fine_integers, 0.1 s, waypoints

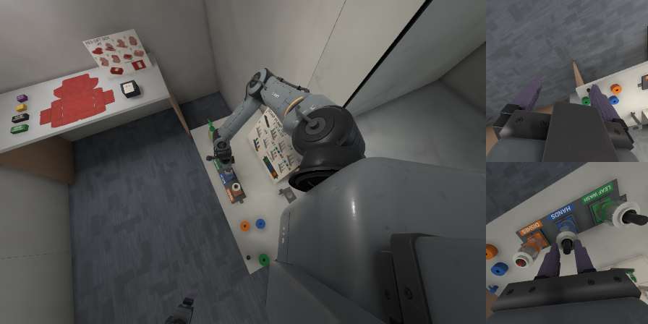R 324 -400 169, -1 0 -100, 35 -94 -1, 30. L 315 235 314, 0 0 -100, 0 -100 0, 94. Base. Head -80 66. Camera 170 -58 1072, 7 -40 -91, -98 -18 0
32449,-40034,16869,-30863,-5648,120,3005,31459,23525,31441,-31414,0,0,9400,0,0,0,-13942,11529

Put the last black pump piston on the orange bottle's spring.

32248,-39335,20075,-30867,-5643,98,3005,31449,23503,31383,-31416,0,0,9400,48,5,-10,-13924,11528
